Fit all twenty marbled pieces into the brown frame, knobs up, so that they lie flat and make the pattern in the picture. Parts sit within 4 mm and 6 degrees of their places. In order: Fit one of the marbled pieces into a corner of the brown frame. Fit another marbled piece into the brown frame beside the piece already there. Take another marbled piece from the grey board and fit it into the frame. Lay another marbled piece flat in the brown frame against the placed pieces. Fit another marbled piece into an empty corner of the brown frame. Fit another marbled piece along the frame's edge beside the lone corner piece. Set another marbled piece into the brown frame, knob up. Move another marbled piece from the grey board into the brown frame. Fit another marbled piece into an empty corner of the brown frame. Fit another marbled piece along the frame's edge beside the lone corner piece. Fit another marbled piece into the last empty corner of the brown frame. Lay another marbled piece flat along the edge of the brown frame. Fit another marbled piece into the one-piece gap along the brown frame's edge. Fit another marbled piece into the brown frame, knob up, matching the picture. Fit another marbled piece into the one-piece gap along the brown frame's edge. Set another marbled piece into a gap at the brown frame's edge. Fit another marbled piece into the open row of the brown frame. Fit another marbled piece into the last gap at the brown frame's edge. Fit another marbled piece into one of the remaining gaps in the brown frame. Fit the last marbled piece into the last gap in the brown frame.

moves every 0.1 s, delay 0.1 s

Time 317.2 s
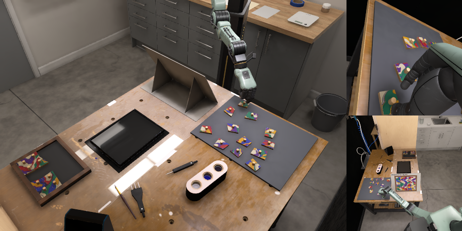C544 R596744533500600500532500405017t519531649i520581650m508552589r487548580e570688645

R500514501i501494500
R500511500t500505500i501493500
R500508500t500505500i501494500
R500504500i501494500
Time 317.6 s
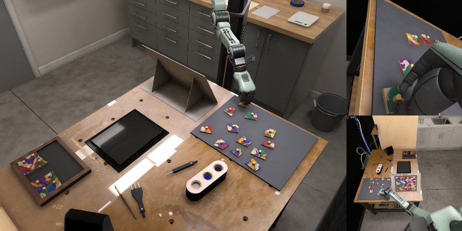C544 R596749533500600500532500405006t520537649i521573651m508552589r487548580e570689645

R500502500t500505500i501494500
Rt500505500i501494500
Rt500501499i500497499
Rt500502499m500500499r500500499
